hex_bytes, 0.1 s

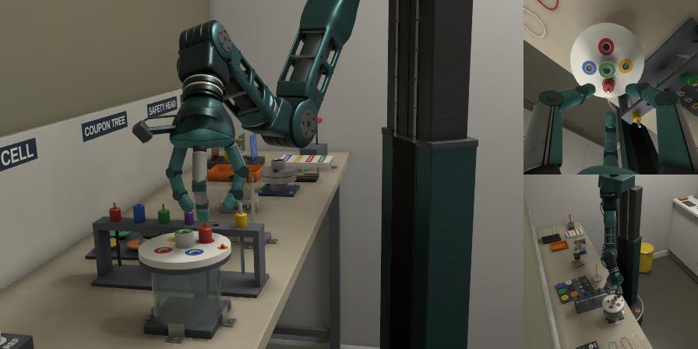R -91 249 878, -1 100 0, 4 0 100, 52, tips 0 -35 153, 30 17 153, -29 17 153. Base. Camera 423, -1 23 97, 100 3 0

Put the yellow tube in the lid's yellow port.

79D8E97F181F82D7F2A28800800800800800800800800800800800800
